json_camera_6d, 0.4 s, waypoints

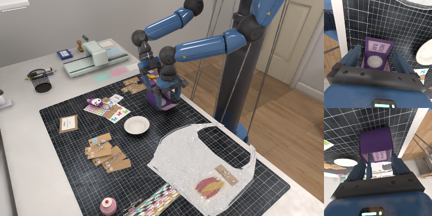R -25 -109 1041, 34 92 17, 82 -38 44, 75. L 29 -33 1010, 2 77 64, -82 38 -43, 94. Base. Camera 691, -1 -76 -65
{"right": {"position": [-0.025, -0.109, 1.041], "rotation": [-0.468, 0.010, 0.883, 0.815, -0.381, 0.437], "gripper": 0.075}, "left": {"position": [0.029, -0.033, 1.010], "rotation": [0.577, 0.517, -0.633, -0.816, 0.384, -0.431], "gripper": 0.094}, "base": [0.000, 0.000, 0.000]}

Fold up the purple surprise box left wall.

{"right": {"position": [-0.024, -0.107, 1.044], "rotation": [-0.470, 0.006, 0.883, 0.815, -0.382, 0.436], "gripper": 0.075}, "left": {"position": [0.052, -0.018, 0.980], "rotation": [0.577, 0.526, -0.625, -0.817, 0.382, -0.433], "gripper": 0.054}, "base": [0.000, 0.000, 0.000]}
